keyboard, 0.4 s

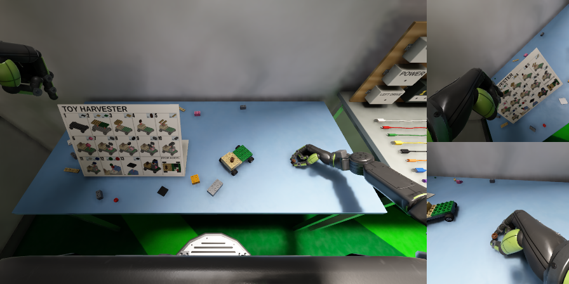R 354 650 369, -67 74 -8, -11 1 99, 4, tips 15 32 125, 16 58 126, 7 44 68, -10 41 60, -22 40 55. L -360 243 305, 1 100 0, -18 0 -98, 0, tips 21 -44 80, 18 -47 124, 6 -43 74, -10 -40 66, -22 -38 60. Base. Head 0 54. Camera 1415, 0 81 59, 100 0 0

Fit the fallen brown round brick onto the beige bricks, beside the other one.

R> d1 f5 x4 index 0 1 0
